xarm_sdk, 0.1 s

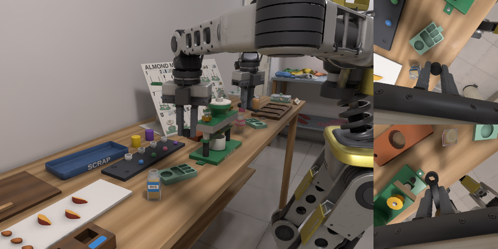R 296 -96 956, 0 0 -100, -69 -72 0, 15. L 413 267 966, 0 0 -100, -100 0 0, 21. Base. Camera 231 891 1193, 27 -91 -31, -96 -28 0
right.set_servo_cartesian([296.3, -95.6, 956.0, 179.8, 0.1, -43.6])
right.set_gripper_position(114)
left.set_servo_cartesian([412.7, 267.2, 965.6, 180.0, 0.1, -89.7])
left.set_gripper_position(160)
base.move(0.0, 0.0, 0.0)

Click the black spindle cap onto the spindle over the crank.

right.set_servo_cartesian([312.7, -56.5, 995.0, 180.2, -0.2, -25.6])
right.set_gripper_position(0)
left.set_servo_cartesian([414.8, 231.9, 1012.7, 180.0, 0.1, -104.7])
left.set_gripper_position(2)
